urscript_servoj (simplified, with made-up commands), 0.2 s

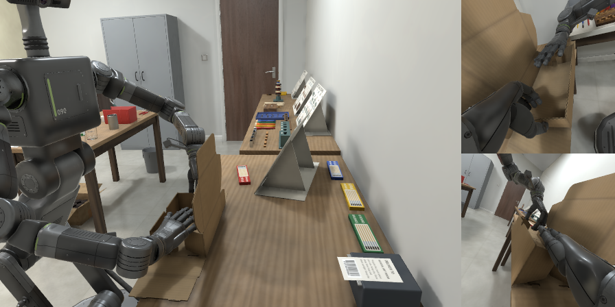R joints 25 26 -29 62 110 -70 -86, 437 -114 13, -6 59 -81, 25 79 56, 29, tips 54 104 74, 26 143 97, 4 153 102, -18 145 98, -40 125 83. L joints 48 43 -74 99 67 -42 8, 425 82 59, -14 -18 -97, -69 72 -3, 37, tips 14 -18 125, 21 -70 125, 4 -70 125, -12 -70 122, -27 -73 110. Torso joints 379. Base. Camera 811 -826 535, -25 92 -31, 97 25 -4
right: servoj([0.4312, 0.4517, -0.5083, 1.0822, 1.9185, -1.2230, -1.5072])
right: rq_move(178)
right: set_thumb([0.054, 0.104, 0.074])
right: set_index([0.026, 0.143, 0.097])
right: set_middle([0.004, 0.153, 0.102])
right: set_ring([-0.018, 0.145, 0.098])
right: set_little([-0.040, 0.125, 0.083])
left: servoj([0.8463, 0.7496, -1.2858, 1.7290, 1.1632, -0.7280, 0.1343])
left: rq_move(156)
left: set_thumb([0.014, -0.018, 0.125])
left: set_index([0.021, -0.070, 0.125])
left: set_middle([0.004, -0.070, 0.125])
left: set_ring([-0.012, -0.070, 0.122])
left: set_little([-0.027, -0.073, 0.110])
set_torso([0.379])
set_base([0.000, 0.000, 0.0000])

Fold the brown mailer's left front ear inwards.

right: servoj([0.4313, 0.4377, -0.5083, 1.0477, 1.9231, -1.2313, -1.5300])
right: rq_move(176)
right: set_thumb([0.056, 0.103, 0.074])
right: set_index([0.027, 0.143, 0.098])
right: set_little([-0.041, 0.127, 0.077])
left: servoj([0.9014, 0.6523, -1.3171, 1.6250, 1.3705, -0.7699, -0.1543])
left: rq_move(165)
left: set_thumb([0.015, -0.023, 0.124])
set_base([0.000, 0.000, 0.0005])
